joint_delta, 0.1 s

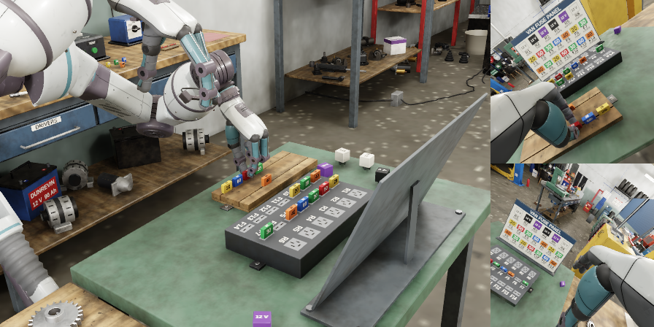R joints 124 19 -60 111 63 -115 77, 653 70 365, 0 0 -100, 100 0 0, 119, tips 21 -14 152, 30 130 154, 6 130 155. L joints 18 51 26 137 53 -88 20, 517 427 46, 0 0 -100, -100 4 0, 0, tips 22 -45 153, 25 -69 155, 9 -53 89. Torso joints 384. Base. Camera 1252 -545 620, -55 72 -42, 81 59 -5

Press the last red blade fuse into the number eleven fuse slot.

L514512507505516485513501t502487496i502516494m500500496
